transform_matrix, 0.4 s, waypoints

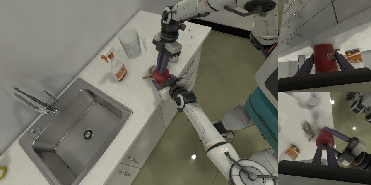R 408 -374 950, 32 12 -94, -34 94 0, 17. L 408 -381 865, 15 -85 -50, 99 17 0, 75. Camera 501 81 1554, 5 -52 -85, -95 25 -21
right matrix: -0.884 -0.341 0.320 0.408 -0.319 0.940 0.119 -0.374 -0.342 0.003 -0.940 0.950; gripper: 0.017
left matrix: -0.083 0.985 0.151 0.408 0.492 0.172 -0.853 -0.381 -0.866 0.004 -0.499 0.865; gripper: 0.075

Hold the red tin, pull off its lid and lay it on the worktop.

right matrix: -0.883 -0.340 0.323 0.408 -0.319 0.940 0.117 -0.374 -0.343 0.000 -0.939 0.976; gripper: 0.000
left matrix: -0.084 0.985 0.151 0.408 0.493 0.173 -0.852 -0.380 -0.866 0.003 -0.500 0.860; gripper: 0.065
